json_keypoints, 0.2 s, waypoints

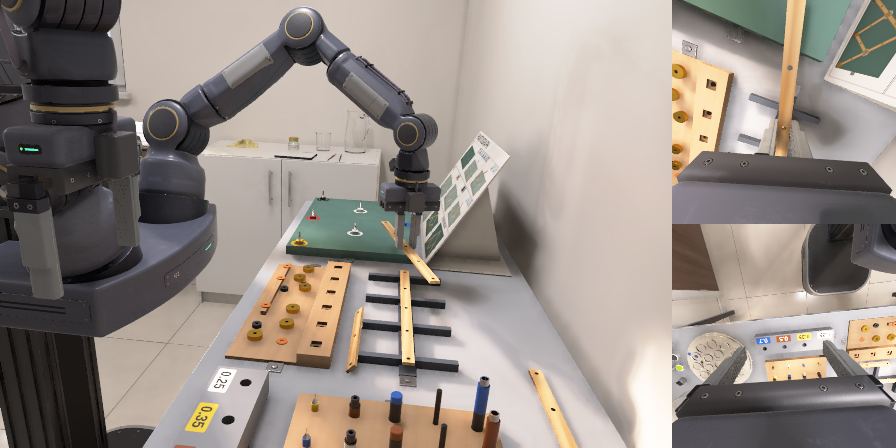R 268 -421 255, 0 0 -100, 0 100 0, 110. L 568 140 90, 0 -1 -100, 96 29 0, 17. Base. Camera 538 -801 430, -12 94 -31, 99 13 4
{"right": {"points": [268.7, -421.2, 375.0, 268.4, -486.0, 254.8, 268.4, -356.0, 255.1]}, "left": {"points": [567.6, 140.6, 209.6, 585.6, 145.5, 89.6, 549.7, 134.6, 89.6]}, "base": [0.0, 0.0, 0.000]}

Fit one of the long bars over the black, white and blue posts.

{"right": {"points": [268.6, -420.8, 375.1, 268.5, -485.8, 255.1, 268.5, -355.8, 255.1]}, "left": {"points": [527.7, 235.9, 210.6, 537.0, 240.5, 90.6, 518.9, 232.0, 90.5]}, "base": [0.2, -0.4, 0.001]}
